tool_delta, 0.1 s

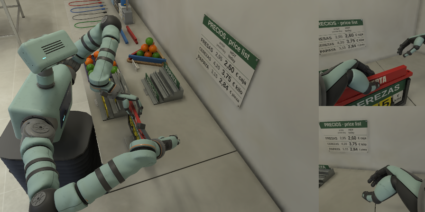R 58 686 527, -9 71 70, 99 0 13, 24, tips 13 21 104, 18 57 105, 3 57 106. L -64 704 655, 31 76 -57, -92 10 -37, 7, tips 14 -30 104, 18 -49 105, 4 -50 105. Base. Camera 922, 3 70 71, 100 -5 0

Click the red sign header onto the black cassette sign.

R500500500500500500501t500500500i500500500m500500500 L498500503500500500493t501483493i499510496m501508497 B500500500
